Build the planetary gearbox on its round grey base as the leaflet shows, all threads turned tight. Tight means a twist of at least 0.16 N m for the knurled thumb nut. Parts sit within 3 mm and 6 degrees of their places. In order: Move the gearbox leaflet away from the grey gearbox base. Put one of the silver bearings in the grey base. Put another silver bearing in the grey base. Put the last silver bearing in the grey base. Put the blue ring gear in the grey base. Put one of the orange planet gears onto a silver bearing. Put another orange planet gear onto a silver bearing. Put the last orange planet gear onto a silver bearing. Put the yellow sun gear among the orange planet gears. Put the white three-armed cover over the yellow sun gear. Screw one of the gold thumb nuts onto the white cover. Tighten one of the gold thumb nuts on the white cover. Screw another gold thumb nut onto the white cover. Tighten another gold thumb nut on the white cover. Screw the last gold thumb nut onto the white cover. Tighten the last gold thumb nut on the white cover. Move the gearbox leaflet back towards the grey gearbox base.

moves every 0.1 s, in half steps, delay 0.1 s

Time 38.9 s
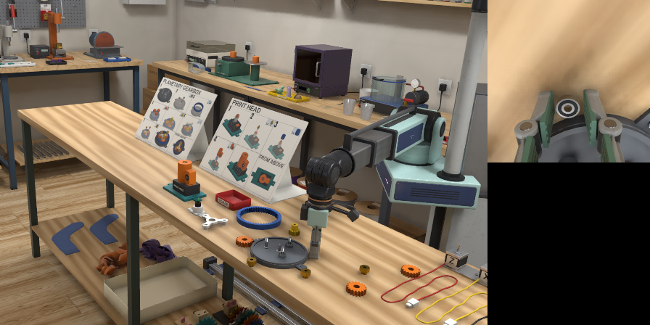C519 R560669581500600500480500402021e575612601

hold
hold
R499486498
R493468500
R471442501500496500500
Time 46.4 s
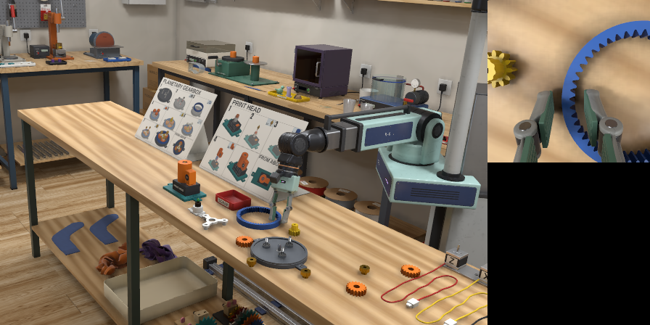C519 R538667628486595471410500543029e567613658

R501500502500500500471
hold
R500500500
hold
hold
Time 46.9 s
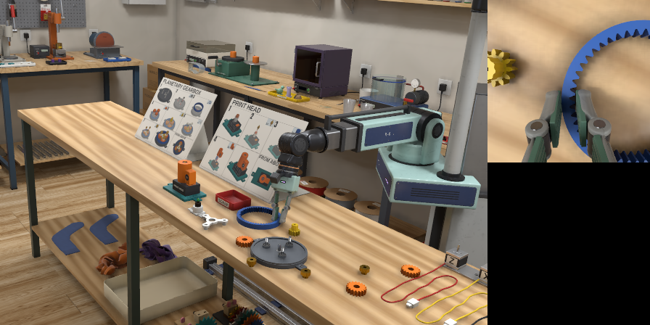C519 R538667628486595471410500543012e567613658

hold
hold
hold
R499486498
R501470494
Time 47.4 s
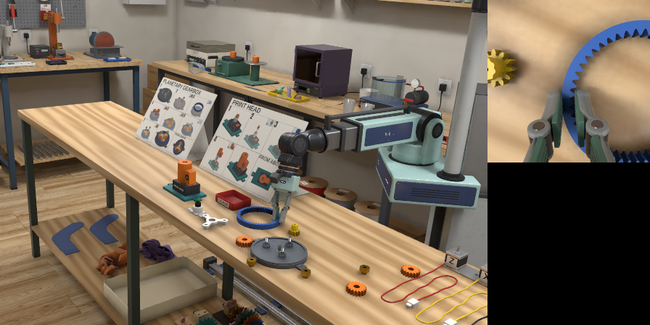C519 R538667628486595471410500543011e567613658

R506444474
R512426449498498501500
R519432414500496500500
R526452390500494500500
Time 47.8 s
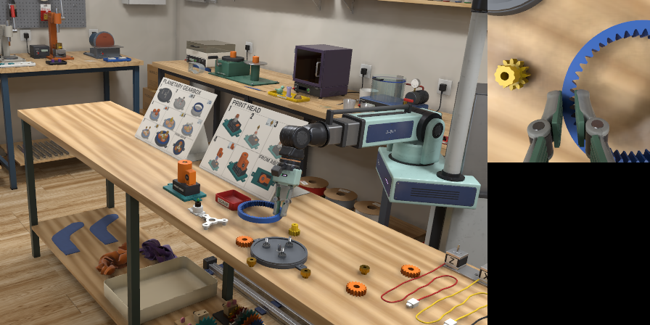C519 R539657623486594470410500543011e568604652

R530476372500494500500
R533490365498494501500
R533496362498494501500
R532500363
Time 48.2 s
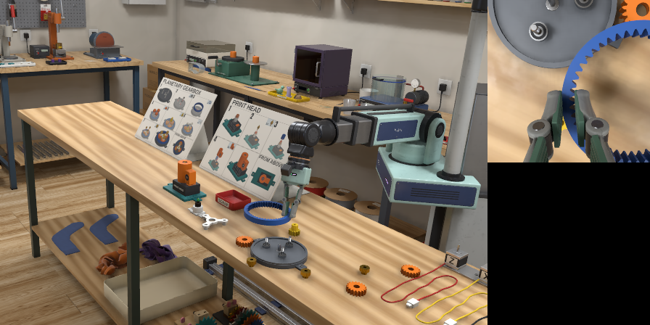C519 R545653601487595470408500539011e571601632

R530500374499496498500
R526500390499496498500
R520506421
R512514452498498501500
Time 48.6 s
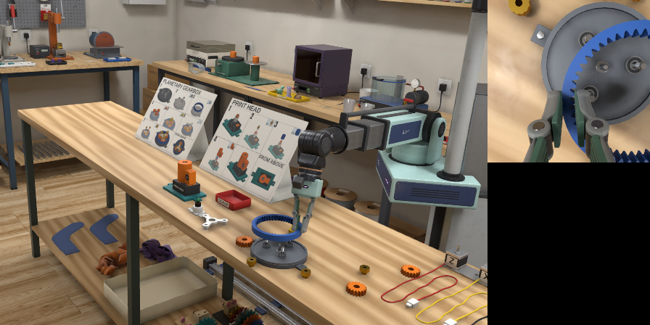C519 R549653581488595470407500537011e573601617

hold
R501508494
hold
R500500500
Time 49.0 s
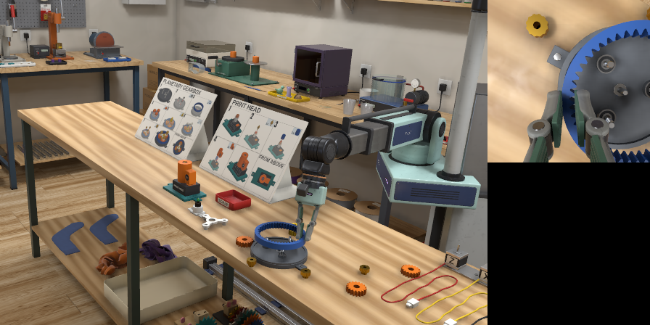C519 R551655575488594469407500537011e574603612

hold
hold
R500504500
R500510500
R500522500
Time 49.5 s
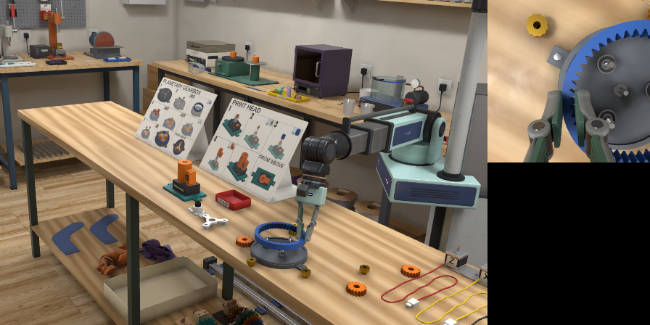C519 R551655575488594469407500537011e574603612

R500530500
R500534500
R500532500
R500524500
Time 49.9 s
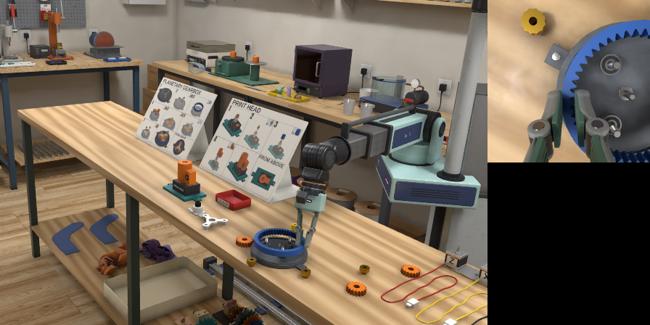C519 R551661575488594469407500537011e574608611

R500514500
R500510500
R500510500
R500510500
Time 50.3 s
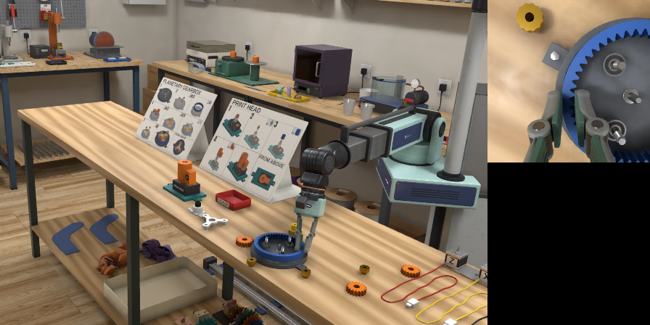C519 R551663575488594469407500537011e574610611

hold
R500504500
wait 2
R500502500500500500510
R500502500500500500509
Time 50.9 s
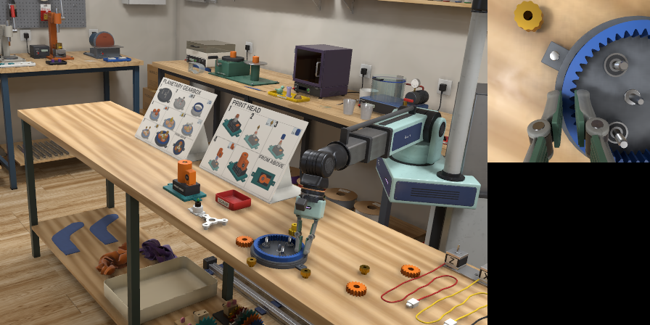C519 R551664575488594469407500537011e574611611

hold
hold
hold
hold
hold
